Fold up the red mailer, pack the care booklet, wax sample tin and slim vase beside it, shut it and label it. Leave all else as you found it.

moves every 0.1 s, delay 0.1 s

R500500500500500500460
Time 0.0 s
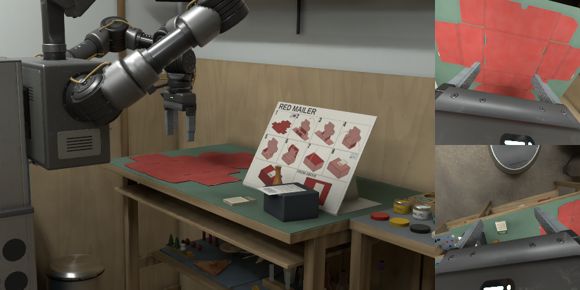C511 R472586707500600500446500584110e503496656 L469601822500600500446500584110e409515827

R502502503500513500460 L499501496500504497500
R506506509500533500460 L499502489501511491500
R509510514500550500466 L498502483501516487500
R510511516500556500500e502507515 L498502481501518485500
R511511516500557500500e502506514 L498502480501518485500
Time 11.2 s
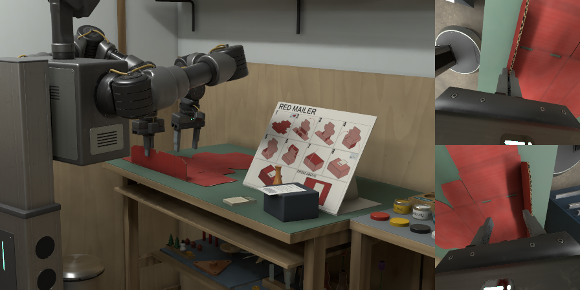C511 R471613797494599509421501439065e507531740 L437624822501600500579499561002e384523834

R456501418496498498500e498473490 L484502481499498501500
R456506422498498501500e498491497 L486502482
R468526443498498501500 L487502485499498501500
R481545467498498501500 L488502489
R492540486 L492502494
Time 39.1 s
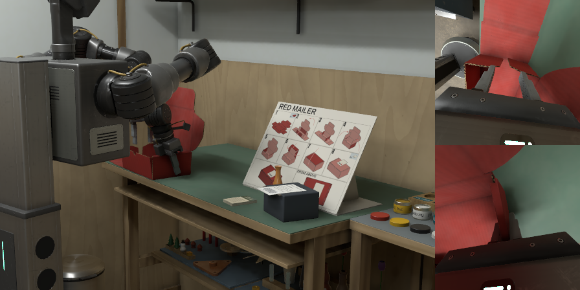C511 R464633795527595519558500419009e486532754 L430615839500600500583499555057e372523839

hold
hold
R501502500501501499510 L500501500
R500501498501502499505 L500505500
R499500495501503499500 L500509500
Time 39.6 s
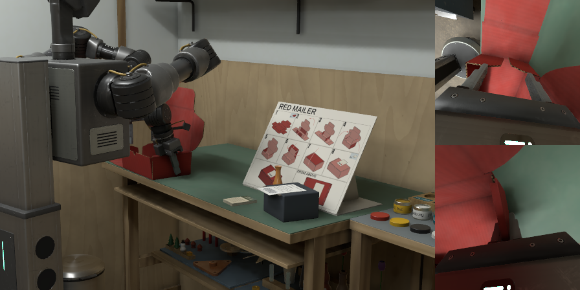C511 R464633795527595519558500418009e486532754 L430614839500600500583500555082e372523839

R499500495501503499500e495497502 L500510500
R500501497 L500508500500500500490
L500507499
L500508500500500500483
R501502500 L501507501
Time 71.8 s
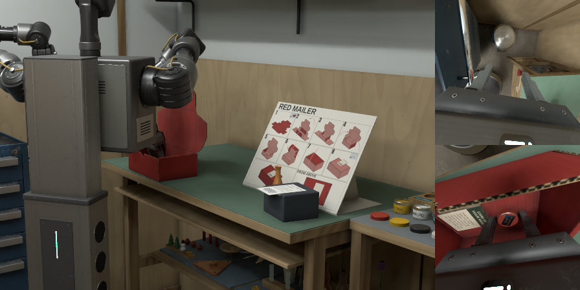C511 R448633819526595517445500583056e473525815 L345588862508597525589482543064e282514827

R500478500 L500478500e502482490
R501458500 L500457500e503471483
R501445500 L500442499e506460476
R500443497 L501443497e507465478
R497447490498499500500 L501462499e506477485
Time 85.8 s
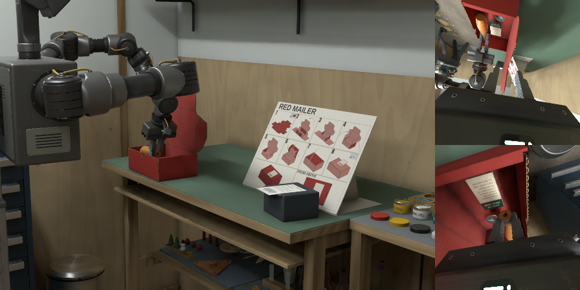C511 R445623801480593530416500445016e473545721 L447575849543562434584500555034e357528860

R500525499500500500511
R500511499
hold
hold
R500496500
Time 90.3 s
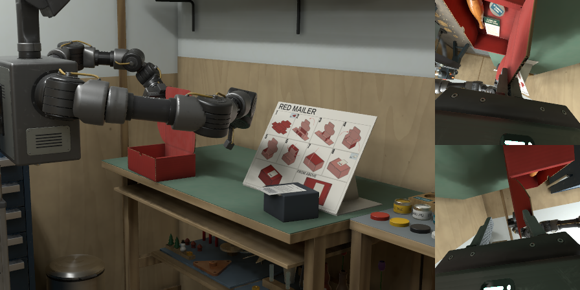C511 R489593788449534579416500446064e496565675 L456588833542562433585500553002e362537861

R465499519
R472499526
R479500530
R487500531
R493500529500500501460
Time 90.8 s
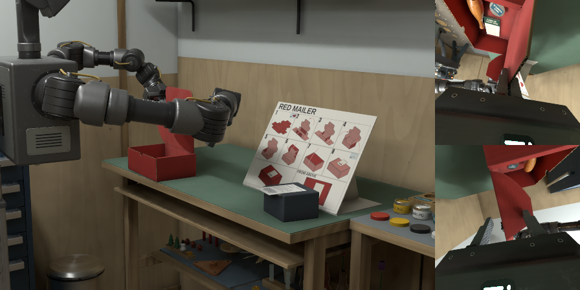C511 R476592797449534579416500445064e494569680 L456588833542562434584500554002e362537861

R498500519500501500460
R500500508500501500460
R501500501500501500460
R501500499500500500460
R501500500500500500467
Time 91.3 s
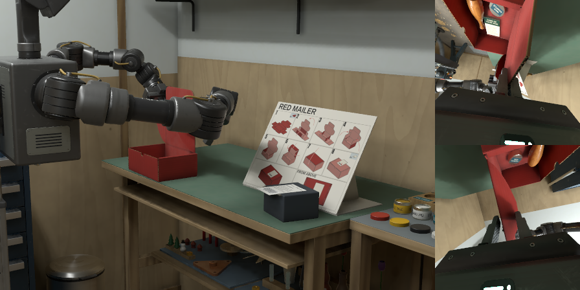C511 R474593805448534579416500445026e491569688 L457588833543562434584499555002e361537861

hold
hold
hold
hold
L500500500500500500521
hold
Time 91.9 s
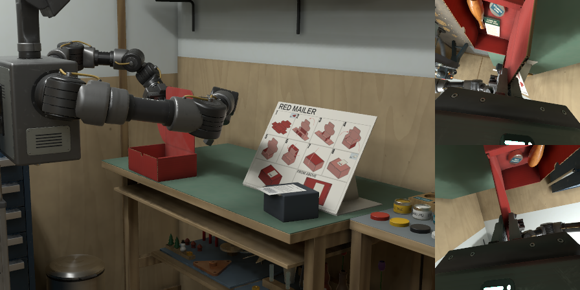C511 R474593805448534578417500445008e491569688 L457588833543562434584500554002e362537861

hold
hold
hold
hold
L498497503
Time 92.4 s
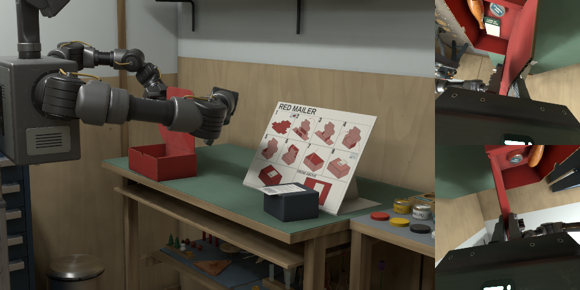C511 R474593805448534579416500445008e491569688 L457589833543562434584500554023e362537861

L488484517
L480470534500500500540
L485463547
L498469550499500499500
L513491544494500497500
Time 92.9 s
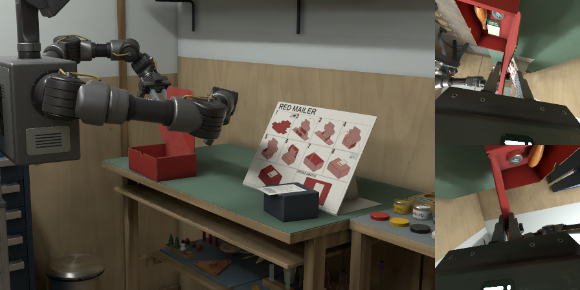C511 R474593805449534579416500445008e491569688 L451580843543561434584500554033e359531861

L519516536488500493500
L515542525482500489500
L505552517479500486500
L493541504485499490500
L486519492493499495500
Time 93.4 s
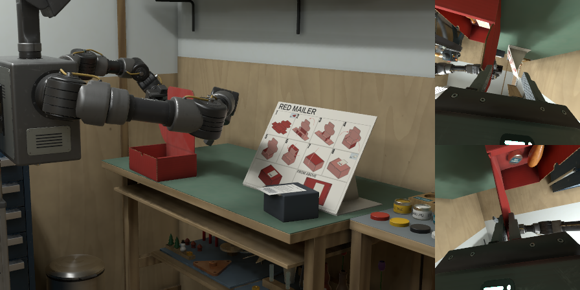C511 R474593805448534579416500445007e492569688 L456590859550538422584500554063e372544859

L482502481
L481499475
L483500470
L487500466
L495500463
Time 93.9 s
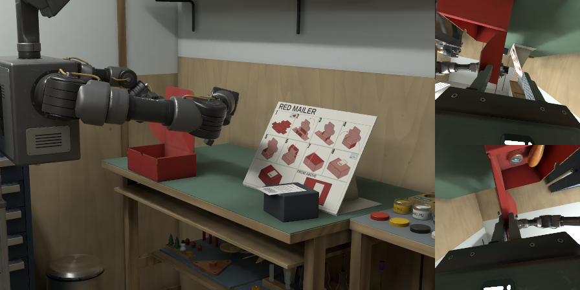C511 R474593805447534578417500444008e491569688 L449593849552534422584500555063e357552863

L502499462
L511499465
L518499469
L524500475e516504497
L524501482499500500460
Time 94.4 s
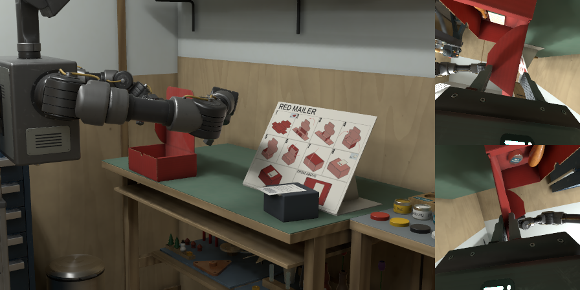C511 R474593805448534579416500445008e492569688 L452592833551534421584500554064e352558864

L517500490500500500460
L508500496500500500460
L501500500500500500460
L499500501500500499467
hold
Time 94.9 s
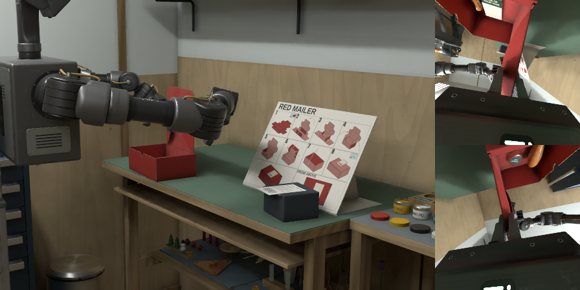C511 R474593805449534579416500445007e491569688 L458593830551534421584500554019e357558863

L500500500500499500500
hold
L500500500500499500521
hold
hold
hold
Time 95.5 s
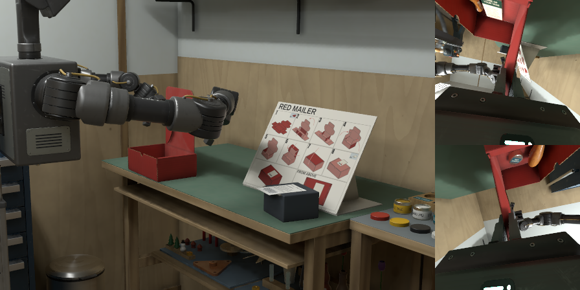C511 R474593805448534578417500444007e491569688 L457593830550534420585500553012e358558863

hold
hold
L499500502500499500520
L490500516
L479499532500500500486
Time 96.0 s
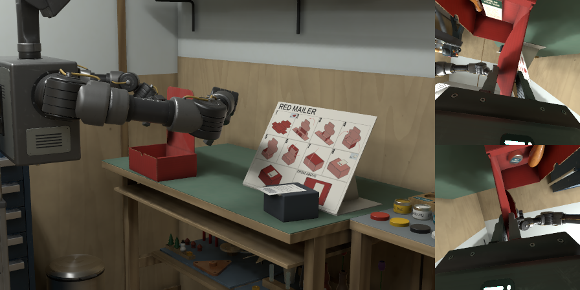C511 R474593805449534579416500445007e492569688 L457593830551534421584500554044e357558863

L471496548501500501500
L471491554503500502500
L485476547512500508500
L502459533520500513500
L521445510519501511500
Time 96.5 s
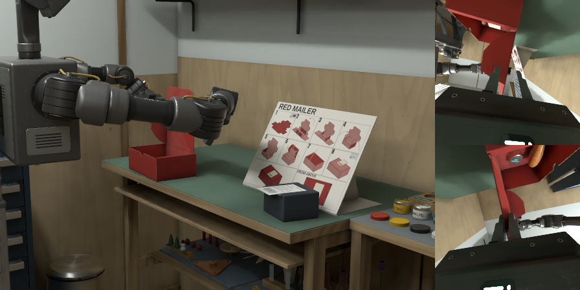C511 R474593805449534579416500445007e492569688 L447590850550540423584500555030e355549864

L532445490511500507500
L539451472
L540460464
L539474454
L537486445
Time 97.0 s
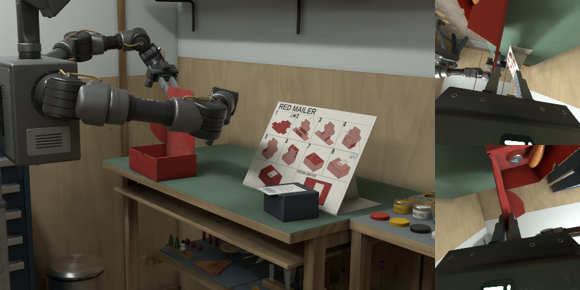C511 R474593805449534579416500445007e492569688 L461567846545557431584500555030e372527856

L536495439
L533498442
L522499461
L510499482
hold
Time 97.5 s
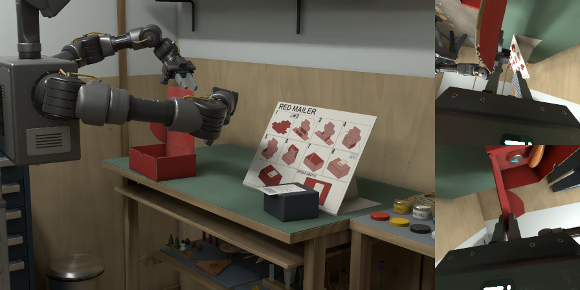C511 R474593805449534579416500445007e491569688 L477563820544557431584500554030e381530852

hold
hold
hold
L493500495
L486500491500500500504
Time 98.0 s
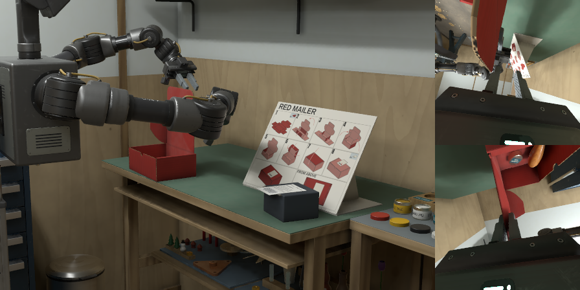C511 R474593805449534579416500445007e491569688 L477563820545557431584500555030e382531852

L482502488502500501500
L483504487504500502516
L487507487506501504500
L491510487507501505513
L494514488508500506500
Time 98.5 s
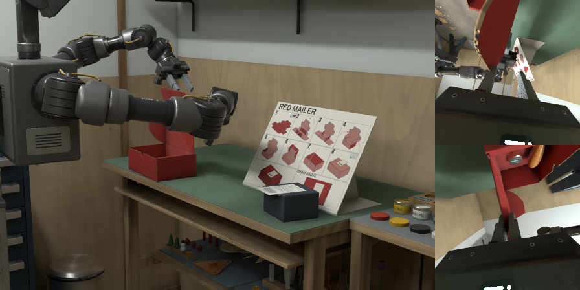C511 R473593805448534578417501444007e492569688 L470564815544561434584499555045e376532855

L494518487509500506500
L493523488509500506500
L494528489509500507500
L497530491509500506500
L502530493509500506500e514496492
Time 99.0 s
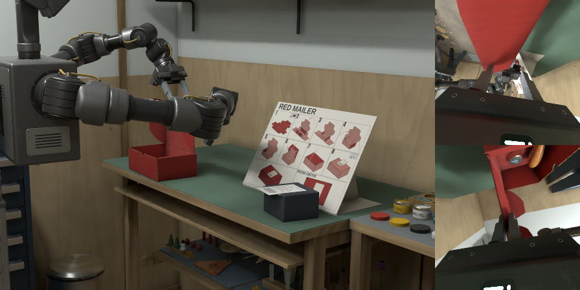C511 R474593805448534578417501445008e492569688 L467572810537573443584500554058e378530854

L507527497507500505500e515498492
R499500500500501499500 L509523500506500503500
R495500497504501494500 L501518498505500499500
R489501494508500487500 L491513493505499495500
R483503490512500481500 L481510488505499492500
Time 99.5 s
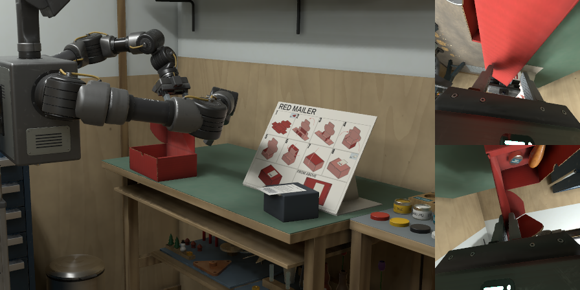C511 R474593805450534579416503446007e492569687 L468583809532582452584499554059e383530851

R480505488515499478500e505510474 L477513485506500490500
R479508487517499475500e503515474 L476517485507500489500
R480511487518499473500e501518475 L477521485508500489500
R480515486519499472500e498524477 L479525486508500488500
R481517487519499472500 L480527487508500488500
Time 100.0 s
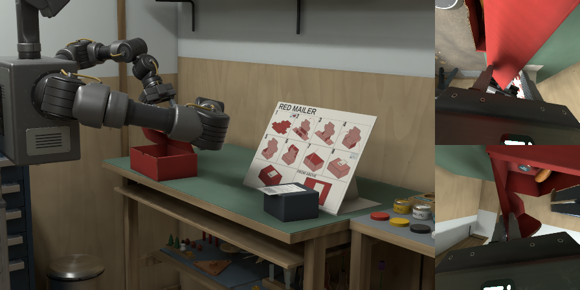C511 R465595800463531588425546452007e493575676 L458590802544580460582481553058e372536858

R482519488518499473500 L483529489507500488500
R484520490517499474500 L487529491507500489500
R487520492516499476500 L491528494506500490500
R490518494514498479500 L494525496506500491500
R493514495511499485500 L497518498504500494500
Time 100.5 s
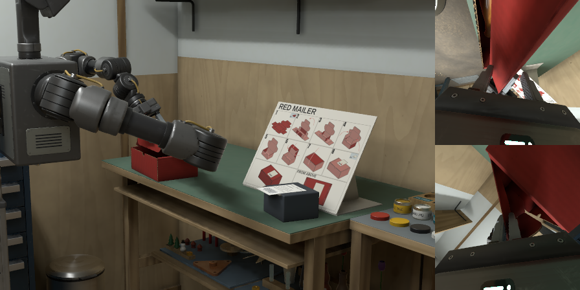C511 R458604795474519595456585471007e491588667 L450603797558575469577461550059e365546861

R495510497507499491500 L498512498503500496500
R497506498504499496500 L495506497500499500500e500500501
R498503499502498498523 L491502494499499503500
L492499495498500503500
R500499497500499500535
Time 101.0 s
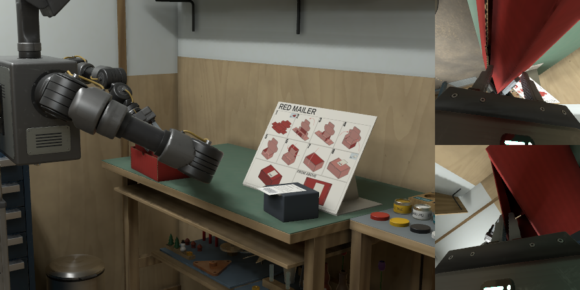C511 R456608794476513596470593480007e488594665 L447609796562574472575456549059e364550862

R502494480500500501500
R503489461e507491462
R509489447e507487448
R515490448e504485448 L500501499500500502500
R515493462e501487460 L500504499495500508500
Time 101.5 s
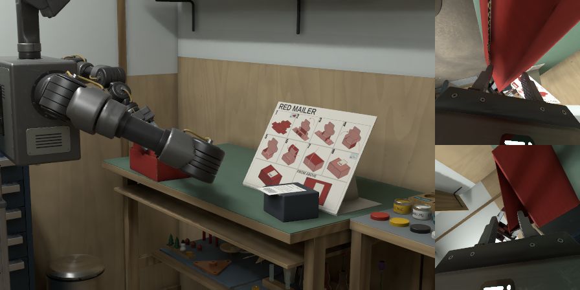C511 R458605782476513596470593480042e490591653 L446608795561574470576457549059e364550862

R512494477 L499507499491500514500
R509495486 L498509499488500518497
R509495488 L497509498488500519500
R509495487 L497510498488500519500
R508494487 L497509498488500519500
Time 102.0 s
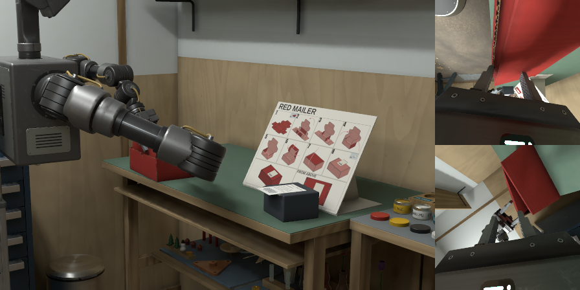C511 R463602769475513596470593480042e490586640 L446611794544580460582481553056e367549861

R508494487 L498509498490500515500
R508495488 L499508499493500510500
R505497492 L499506499497500505500
L499504499499500502503
hold
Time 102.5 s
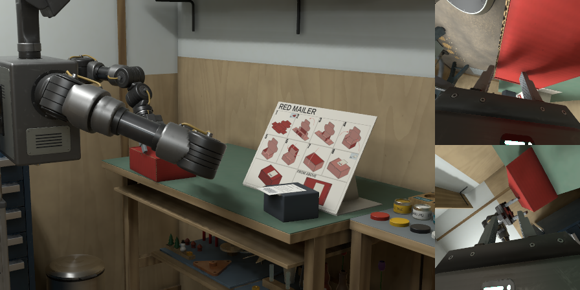C511 R467599763475512596470593480042e490583634 L445614794528581449584506554056e372550859

hold
hold
hold
hold
R517503479497505499497 L500482501
R533505458494509499500 L502463505502501502460e501471499
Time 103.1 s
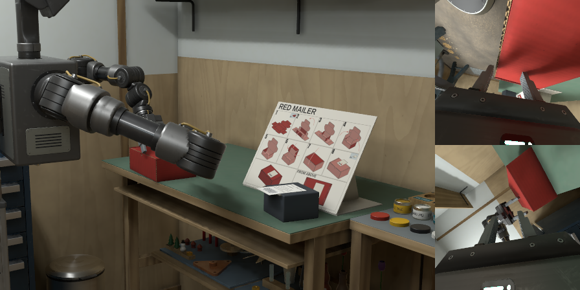C511 R467599763475512596470593480042e490583634 L445614794528581449584506554058e372550859

R543506441492512498500 L509462523511502505460
R542505438492512498500 L513479542521504509460
R542506438491512498500e479472446 L518494558527504511469
R541507441491512499500e477472451 L519499560527504511500e539459470
R540506442491512499500e475473454 L513500543519503508500e527470477
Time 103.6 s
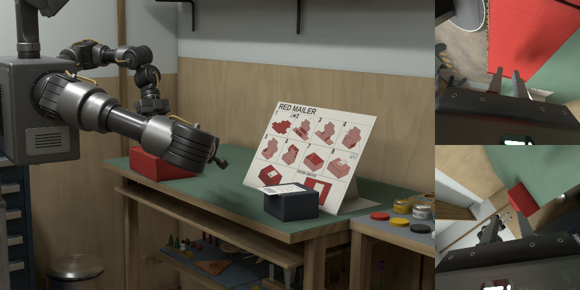C511 R484602738493524597468591475039e483573610 L449603807518592466585503552014e380533854

R538506440491513498500e472476457
R538506437490514498500e471476461
R538505438490515497500
R539506437489517497500
R539506437489517497500
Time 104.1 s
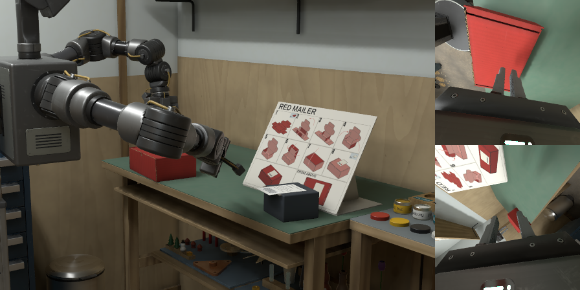C511 R503605710515539591464588468039e470561590 L452603818510598481587500550012e387526848

R539505435488518497500
R538504436488518496500
R535503439489517496500
R530503447490515497500
R522502461493511498500
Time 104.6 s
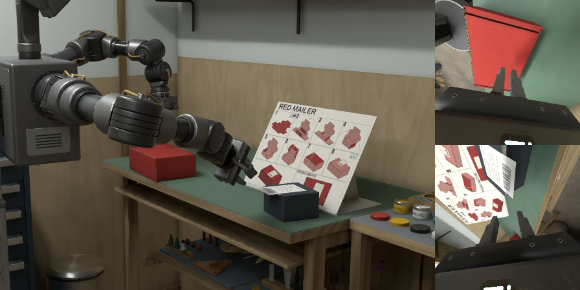C511 R521607679541552574459584463039e456554579 L452603818510598482587500550012e387526848

R514501476495507499500
hold
R502500497
hold
hold
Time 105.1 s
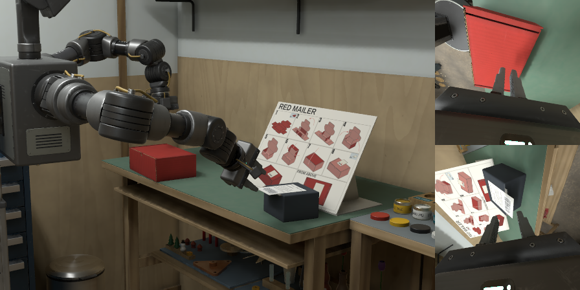C511 R527608668550557566457582462039e453552576 L452603818510598482587500550012e387526848

R497507505509500493500
R495515508517500486500
R493520508523500482500
R497517506524500481485
R506514507518500486500
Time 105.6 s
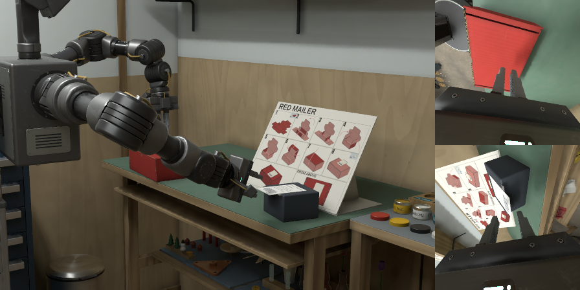C511 R526613671557533575471594480039e453554577 L452603818510598482587500550012e387526848

R516511509509501492500
R520505511
R517502509501500499476
R510500505
hold
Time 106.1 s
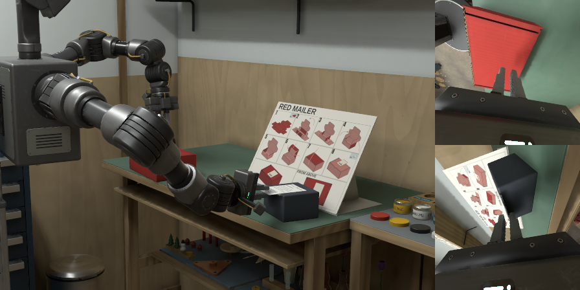C511 R533616675560518578481598492004e461563583 L452603818510598482587500550012e387526848

L500500500
R501503500
R500495500
R500483500
R501459501
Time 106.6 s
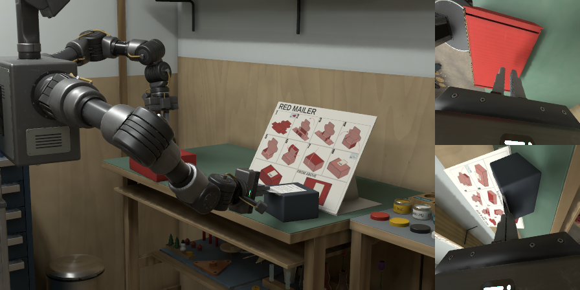C511 R533615675559517578481598492000e461563583 L452603818510598482587500550012e387526848

R500441505
R497439521499499500500
R494448542499497500500
R490460558499496500500
R486468564499497500500e529505522
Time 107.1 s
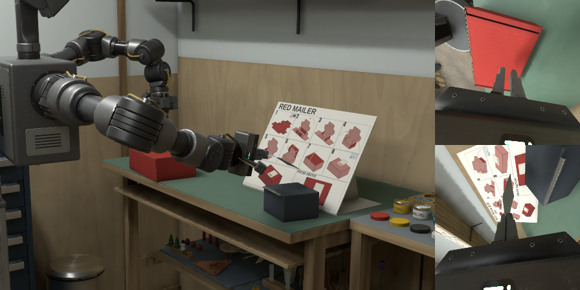C511 R532591685558518579481598491000e458556580 L452603818511598482587500550012e387526848

R480473565499497500500
R475475565499497500500
R472480564
R470483565499498500500
R469486565499498500500e540501551
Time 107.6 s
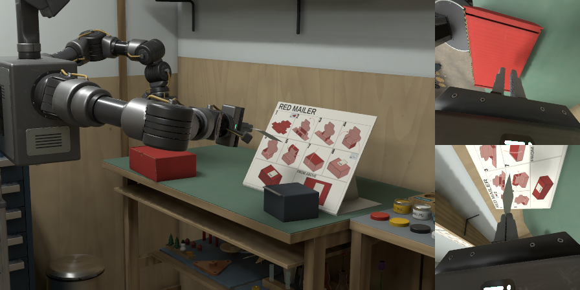C511 R521579716555519581482598489000e473559593 L452603818510598482587500550012e387526848

R468487564499497500500
R465489564
R463491563500498500500
R461494563
R461496561500499500500e524494577
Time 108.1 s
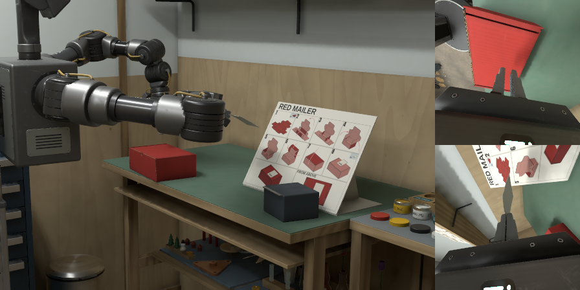C511 R507574743552520583482598488000e491560621 L452603818510598482587500550012e387526848

R459500559500499500500e517493579
R456502559501499500500e510494582
R454507557
R453509555501499500500
R451514552e490507577
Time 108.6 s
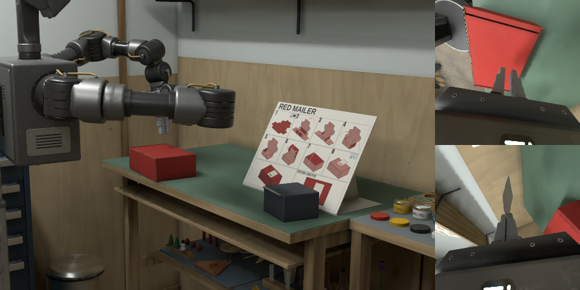C511 R488574772551519584482598488000e498558659 L452603818510598482587500550012e387526848

R449519548
R446524543501499500500
R445529537
R446534529
R447541522500499500500e462494565
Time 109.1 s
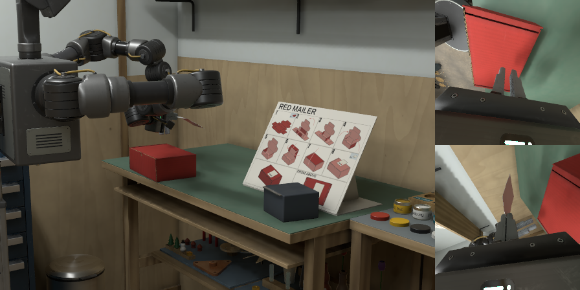C511 R464583794550518585483598490000e490550697 L452603818510598482587500550012e387526848

R464530512
hold
R497503499500500501500
R501500498
hold
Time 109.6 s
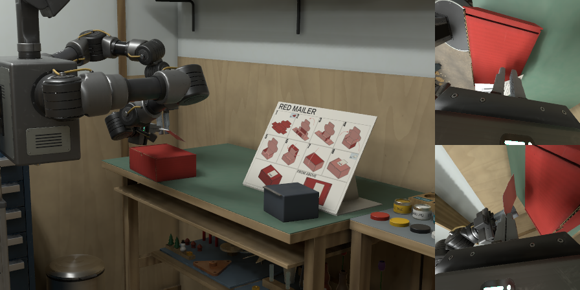C511 R449595800549518585482598490000e479549715 L452603818510598482587500550012e387526848

hold
hold
R494516497500499500500 L505502488
R489532493500498500500 L511505476501499500500
R487539493 L514506468
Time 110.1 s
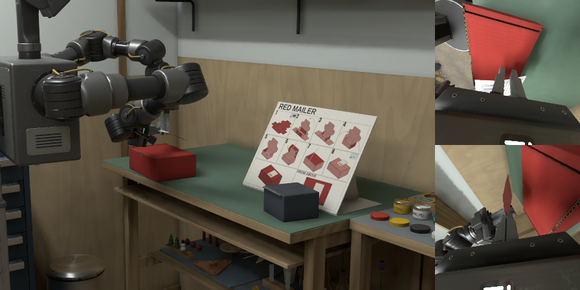C511 R448598799548518586482598490000e478548716 L453604816510598482586500550012e387526848

R491534495499499500500 L513508469
R494525496 L510514474500499500500
R496516496 L508520479
R497508499 L504522486
L501519493
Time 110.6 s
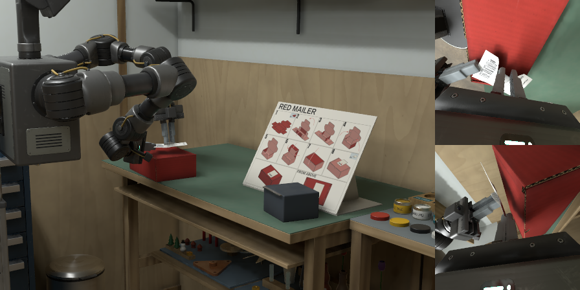C511 R445610797548517586483598490000e468545726 L458610804510598483586500551012e397530842

R498501501 L500515498
R499499501500499500516 L499513499
hold
hold
L500503500
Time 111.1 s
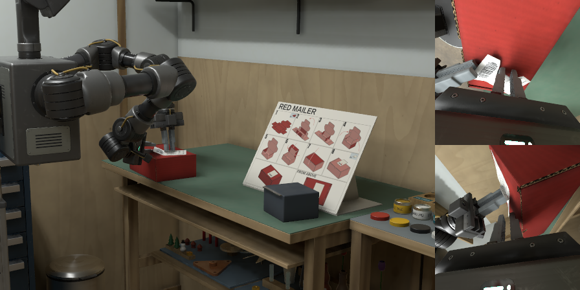C511 R444611797547518586482598489012e468546726 L458615803511598483586500551012e398534843

R498500499e501504499
R492499495e504511497
R484498490e506520495
R480498487e506525495 Le500500500
R480495483500500500540e507526493
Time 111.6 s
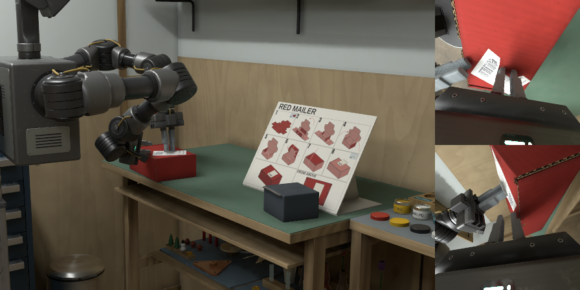C511 R440610795547518586483598489016e469549726 L458615803511598483586500551012e398534843

R489483468500500500540 L500504500
R498471454500500500540
R503475461501500500537
hold
hold
